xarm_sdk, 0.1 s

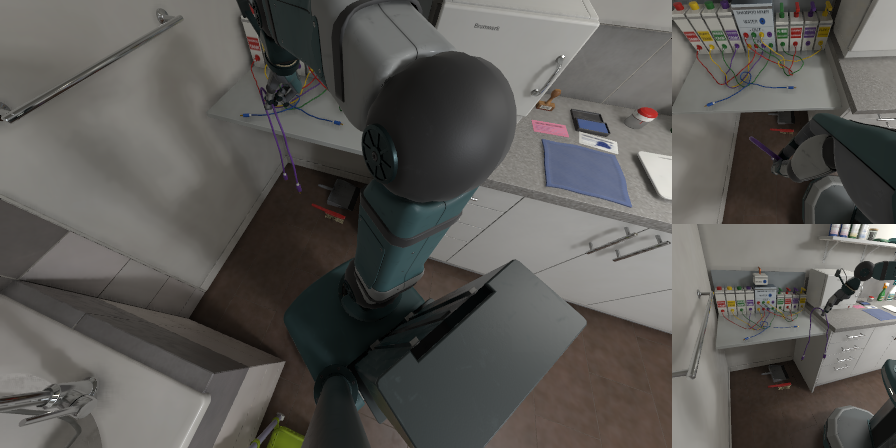R 537 -33 1159, 38 55 -74, 19 -83 -52, 0, tips 15 43 124, 17 51 126, 6 45 63. Base. Head -34 60. Camera -5 136 1501, 41 -28 -87, -56 -83 0
arm.set_servo_cartesian([537.0, -32.6, 1159.0, -144.9, -25.0, -3.7])
arm.set_gripper_position(0)
arm.move_thumb(14.6, 42.9, 124.4)
arm.move_index(17.0, 51.5, 125.6)
arm.move_middle(6.2, 44.8, 62.9)
base.move(0.0, 0.0, 0.0)
head.move(-34.3, 60.2)

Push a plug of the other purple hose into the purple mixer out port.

arm.set_servo_cartesian([536.9, -32.6, 1179.7, -144.9, -25.0, -3.7])
arm.set_gripper_position(4)
arm.move_thumb(17.8, 69.7, 111.6)
arm.move_index(21.5, 25.1, 112.5)
arm.move_middle(6.2, 44.3, 63.2)
